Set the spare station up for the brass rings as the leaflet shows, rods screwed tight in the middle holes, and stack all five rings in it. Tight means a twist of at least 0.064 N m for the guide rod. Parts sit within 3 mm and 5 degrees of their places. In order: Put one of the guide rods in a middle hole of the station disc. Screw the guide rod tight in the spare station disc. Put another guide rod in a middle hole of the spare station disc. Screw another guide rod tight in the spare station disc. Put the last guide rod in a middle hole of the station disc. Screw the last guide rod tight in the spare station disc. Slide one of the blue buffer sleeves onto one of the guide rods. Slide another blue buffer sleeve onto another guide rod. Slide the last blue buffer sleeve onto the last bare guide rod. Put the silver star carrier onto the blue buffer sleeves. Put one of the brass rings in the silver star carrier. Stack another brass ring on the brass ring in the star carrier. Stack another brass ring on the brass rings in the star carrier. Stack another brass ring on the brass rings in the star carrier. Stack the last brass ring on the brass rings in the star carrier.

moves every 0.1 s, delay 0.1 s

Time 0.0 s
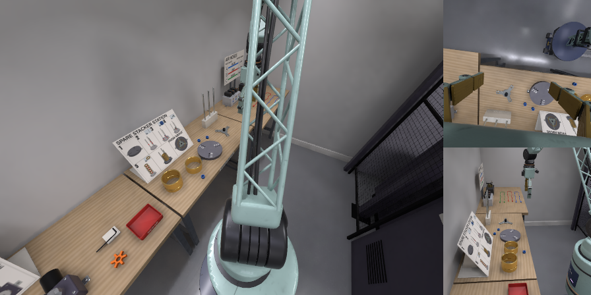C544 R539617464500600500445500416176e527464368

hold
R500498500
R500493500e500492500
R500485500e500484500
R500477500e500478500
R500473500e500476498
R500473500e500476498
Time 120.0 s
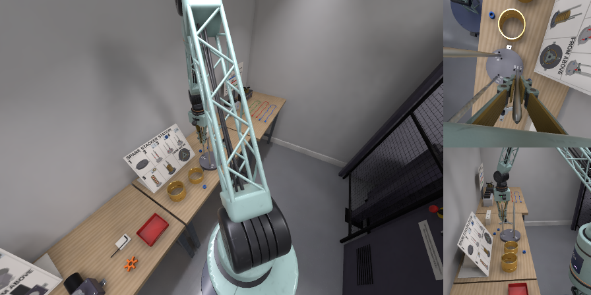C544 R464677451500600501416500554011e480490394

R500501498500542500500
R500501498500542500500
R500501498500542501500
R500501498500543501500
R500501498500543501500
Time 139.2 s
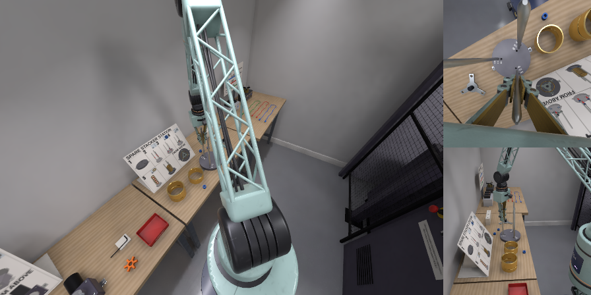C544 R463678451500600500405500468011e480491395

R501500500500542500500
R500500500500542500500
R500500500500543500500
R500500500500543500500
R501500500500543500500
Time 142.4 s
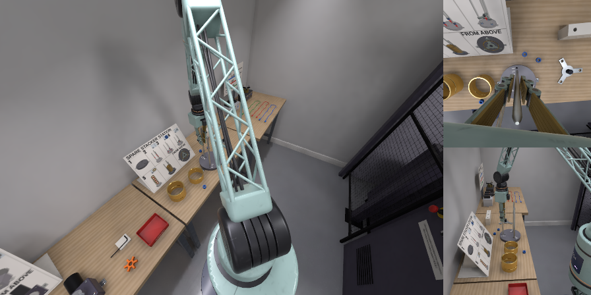C544 R463678451500600500571500570019e480491395

R500500500500458500500
R500500500500458500500
R500500500500457500500
R500500500500457500500
R500500500500457500500
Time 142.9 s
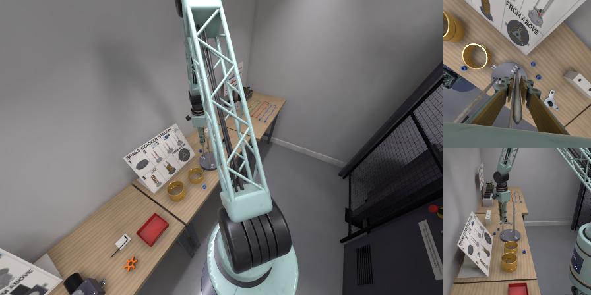C544 R463678451500600500494500600019e480491395

R500500500500458500500
R500500500500457500500
R500500500500457500500
R500500500500458500500
R500500500500458499500
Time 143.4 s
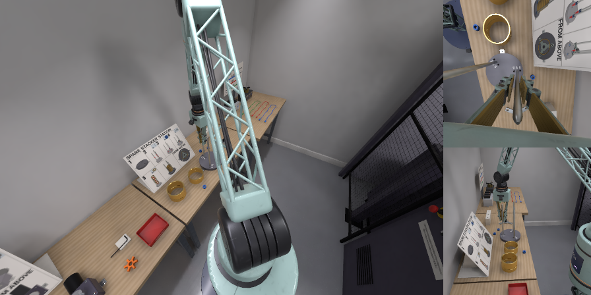C544 R463678451500600500426500567019e480491395

R500500500500458499500
R500500500500458500500
R500500500500457500500
R501500500500457500500
R500500500500457500500
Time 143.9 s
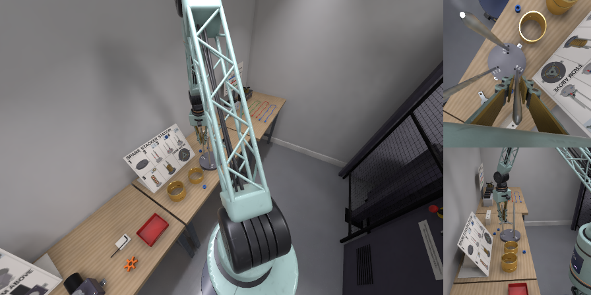C544 R463678451500600501400500506019e480491395

R500500500499458500500
R500500500499458499500
R500501500500458499500
R500501500500457500500
R500500500500457500500
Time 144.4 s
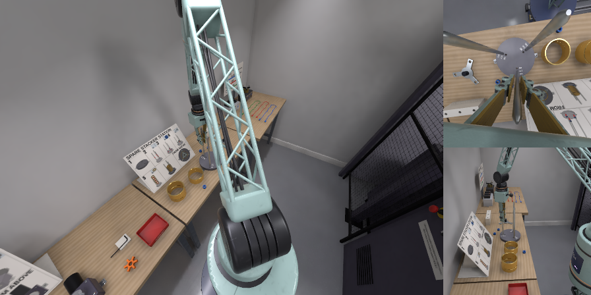C544 R464678451501600500430500429019e480491395

R500500500500458500500
R500500499500458500500
R500500500500457500500
R500500500500458500500
R500500500500458500500
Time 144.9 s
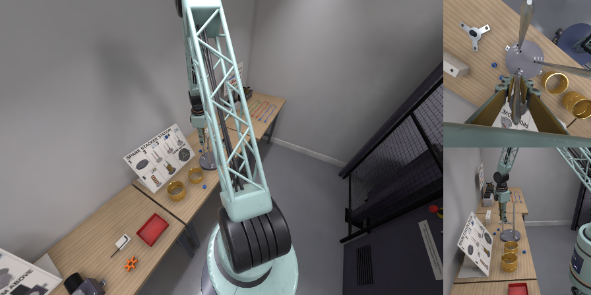C544 R464678451500600500499500400019e480491395

R500500500500458500500
R500500500500457500500
R500500500500457500500
R500500500500457500500
R500500500500457500500
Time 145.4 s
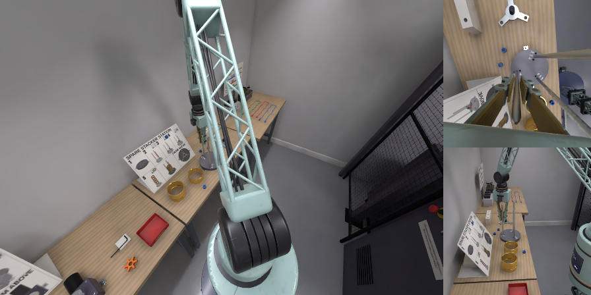C544 R464678451500600501569500427019e480491395

R500500500500458500500
R500500500500458500500
R500500500500459499500
R500500500500471499500
hold
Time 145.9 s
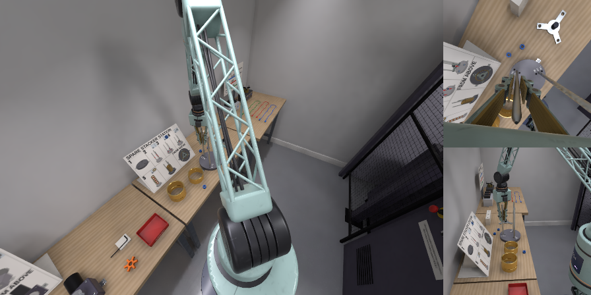C544 R463678451500600501600500495019e480491395

R500500500500498500500
hold
hold
R500500500500500500481
hold
hold
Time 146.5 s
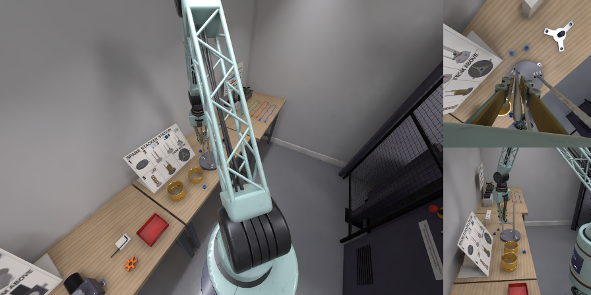C544 R463678451501600501600499506019e480491395

hold
R501500500500501500500
R501500500500514500500
R500500500500531500500
R500500500500541500500
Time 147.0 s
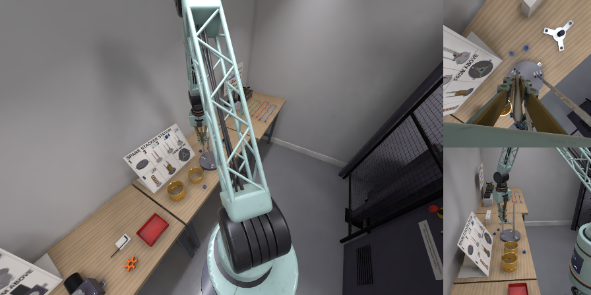C544 R463678451500600501600500500011e480491395

R501500500500543500500
R501500500500542500500
R501500500500543500500
R501500500500543500500
R501500500500543500500
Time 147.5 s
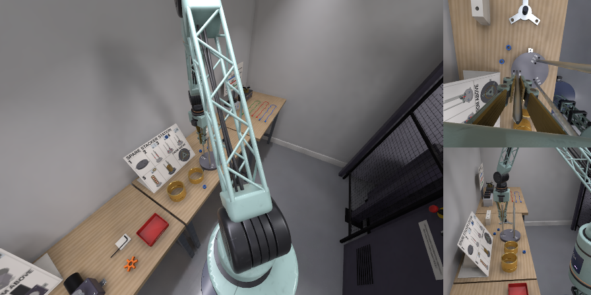C544 R463678451500600500573500432011e480491395

R501500500500543500500
R501500500500542500500
R501500500500542500500
R501500500500543500500
R501500500500543500500
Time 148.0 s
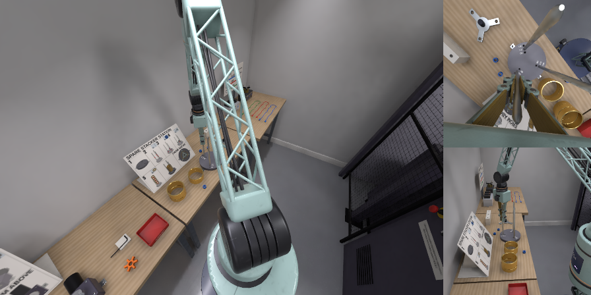C544 R463678451500600500505500400011e480491395

R501500500500543500500
R501500500500543500500
R501500499500543500500
R501500499500543500500
R501500499500543499500
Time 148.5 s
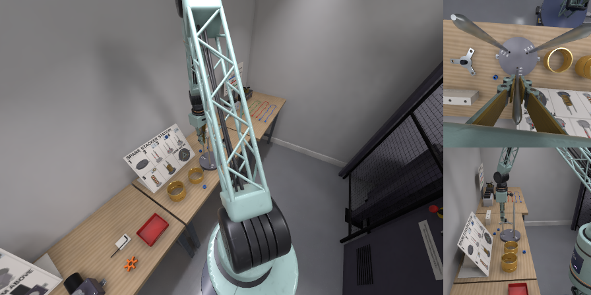C544 R463678451500600500434500425011e480491395

R501500500500542499500
R501500499500542500500
R501500499500543500500
R501500499500543500500
R501500500500543500500
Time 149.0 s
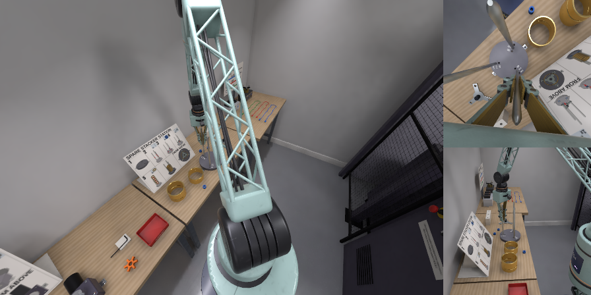C544 R463678451500600501400500492011e480491395

R501500499500542500500
R500500499500542500500
R500500499500543500500
R501500500500543500500
R501500500500542501500
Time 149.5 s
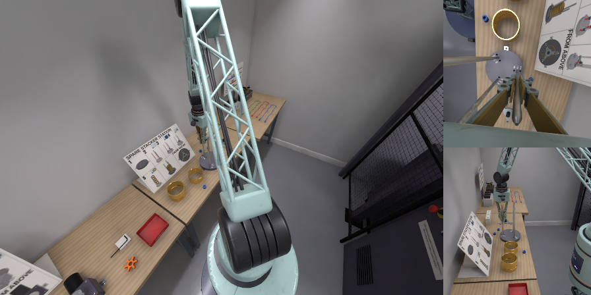C544 R463678451501600501423500564011e480491395

R500500500500543501500
R500500500500543500500
R500500500500542500500
R500500500500542500500
R500500500500543500500
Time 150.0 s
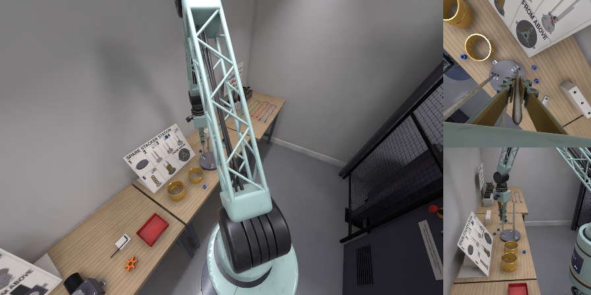C544 R464678451500600500488500599011e480491395

R500500500500543500500
R500500500500542500500
R500500500500542500500
R500500500501543500500
R500500500501539500500
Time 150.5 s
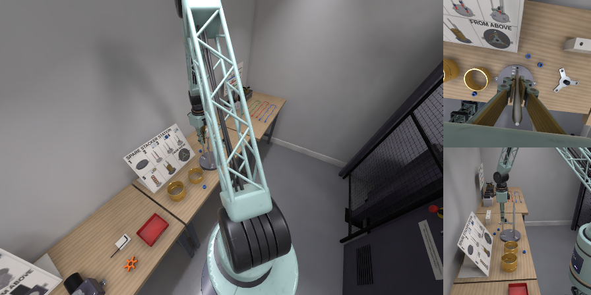C544 R463679451500600500554500584011e480491395

R500500500500524500500
hold
R500500500500501500500
hold
hold
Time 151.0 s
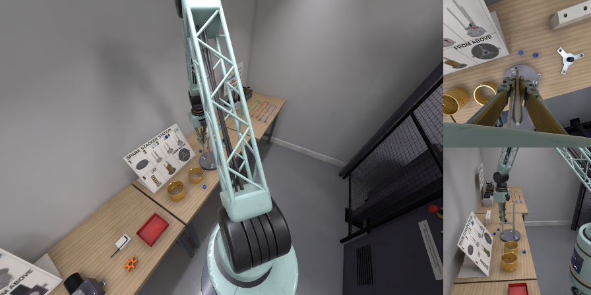C544 R463679451500600500585500552011e480491395

R501500500500500500515
R501500500500500500508
hold
hold
hold
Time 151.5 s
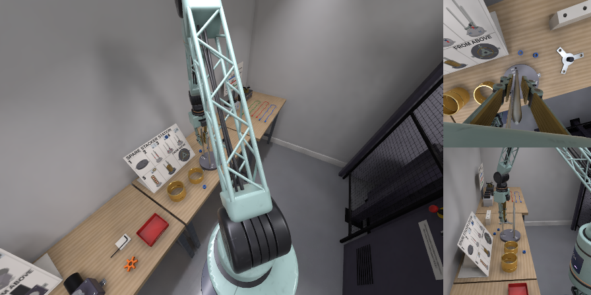C544 R464679451500600500585500552026e480491395

hold
R499500500500496500500
R499500500500481500500
R500500500500466500500
R500500500500458500500
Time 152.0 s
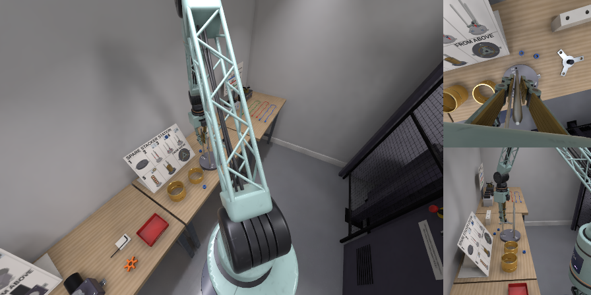C544 R463679451500600500580500561019e480491395

R500500500500457500500
R500500500500457500500
R500500500500457500500
R500500500500457500500
R500500500500457500500
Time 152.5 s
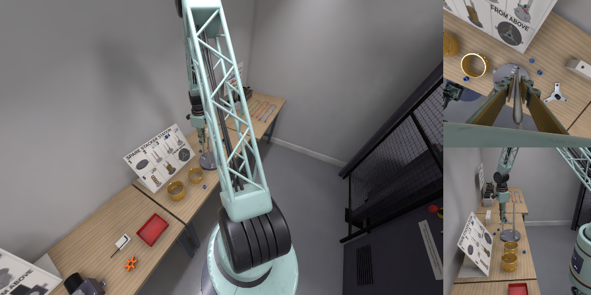C544 R463679451500600500515499599019e480491395

R500500500500457500500
R501500500500457500500
R500500500500457499500
R500500500500458499500
R500500500499457500500
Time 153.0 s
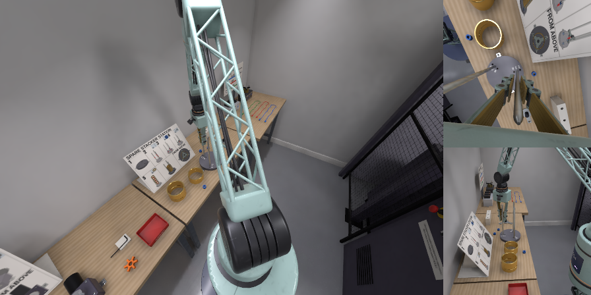C544 R464679451500600501442499581019e480491395

R500500500499457500500
R500500500500457500500
R499500500500457500500
R500500500500457500500
R500500500500457500500
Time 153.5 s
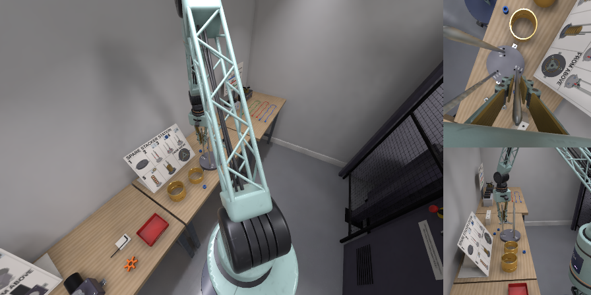C544 R464679451500600500403500525019e480491395

R500500500500458500500
R501499500500458500500
R500500500500457500500
R500500500500457500500
R500500500500457499500
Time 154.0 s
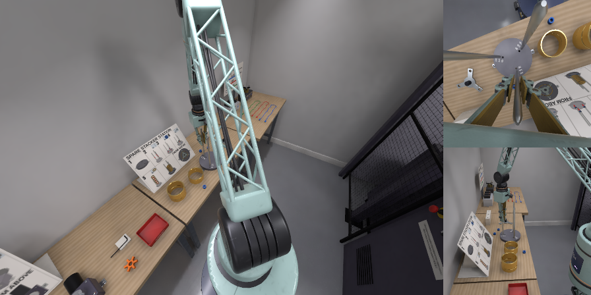C544 R464678451500600500417500444019e480491395

R500500500500457499500
R500500500500457500500
R500500500500458500500
R500500500500458500500
R500500500500457500500
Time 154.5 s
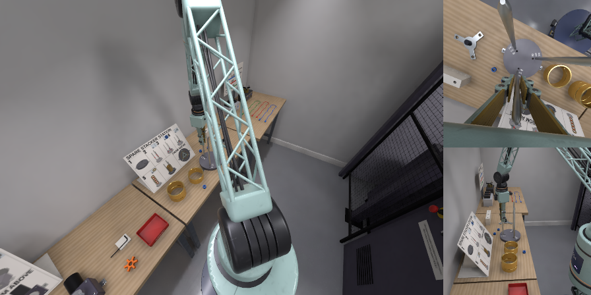C544 R464678451500600500480500402019e480491395

R500500500500461500500
R500500500500476500500
hold
R500500500500499500500
hold
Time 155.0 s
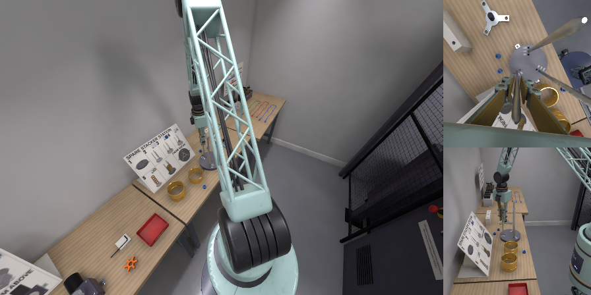C544 R463678451500600500532500405019e480491395

hold
R500500500500501500481
hold
hold
hold
R500500500500504500500
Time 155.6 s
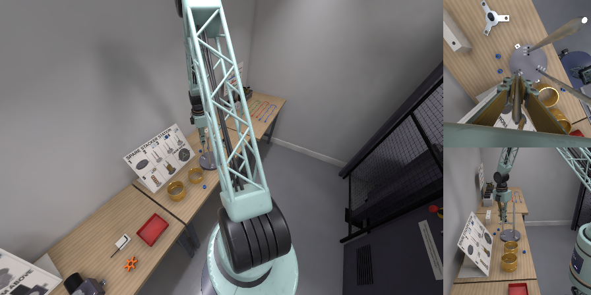C544 R463678451500600500532500405011e480491395

R500501500500518500500
R500502500500534500500
R500502500500542500500
R500503500500543500500
R500504500500543500500
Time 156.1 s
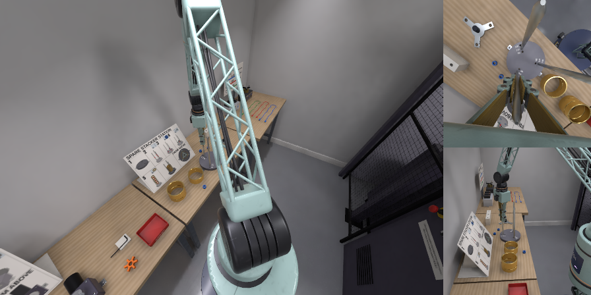C544 R463678451500600500500500400011e480491395

R500504500500543500500
R500504500500543500500
R500504500500544500500
R501504500500543500500
R501504500501543500500
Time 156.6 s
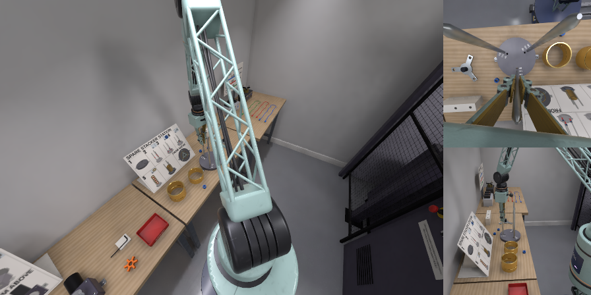C544 R463679451500600500430500428011e480492395

R500504500501543500500
R500504500500543500500
R501504500500543500500
R501504500500544500500
R501504500500544500500
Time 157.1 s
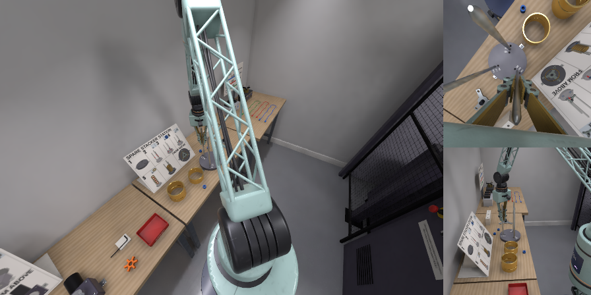C544 R463679451500600500400500505011e480491395

R501504500500544500500
R501503500500543500500
R501503500500543500500
R501503500500544500500
R501503500500544500500
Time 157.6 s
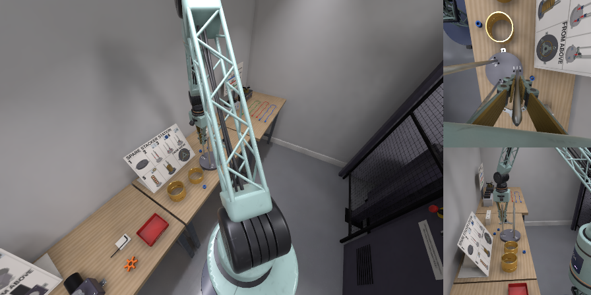C544 R463679451500600500426500568011e480492396

R500503500500544500500
R500503499500544500500
R500502499500544500500
R500502500500543500500
R500502500500543500500
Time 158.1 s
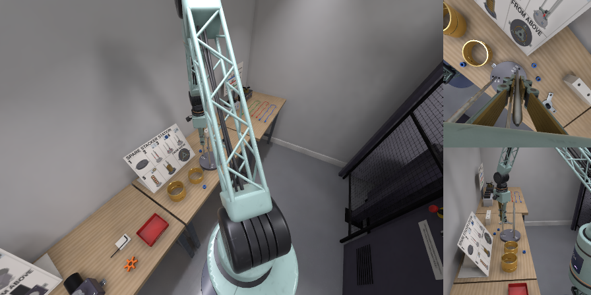C544 R463679451500600500503500600011e480492396

R500502500500544500500
R500502500500544500500
R500502500500544500500
R500501500500540500500
R500501500501525500500
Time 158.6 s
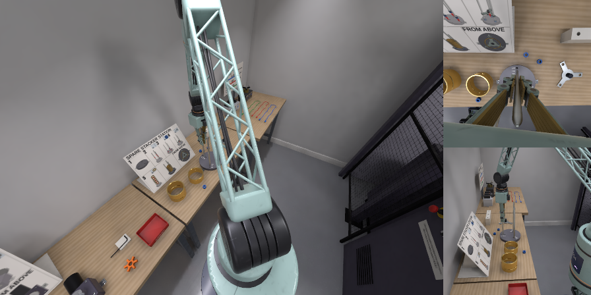C544 R463679451500600500572500570011e480492396

hold
R500501500500501500500
hold
hold
R500501500500500500515
